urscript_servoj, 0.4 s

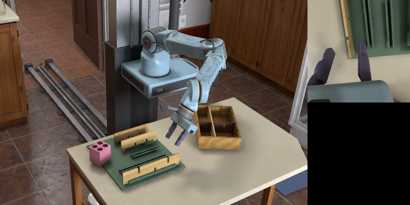R joints -11 77 -78 68 -113 -63 58, 679 -324 123, 3 -61 -79, -100 -5 0, 45. Torso joints 506. Base. Camera 1752 -1091 1029, -73 47 -50, 53 85 3
servoj([-0.1886, 1.3510, -1.3648, 1.1893, -1.9674, -1.0911, 1.0100])
rq_move(95)
set_torso([0.506])
set_base([0.000, 0.000, 0.0000])

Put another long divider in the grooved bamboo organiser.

servoj([-0.1067, 1.3923, -1.3644, 1.0622, -1.9734, -1.1414, 1.1187])
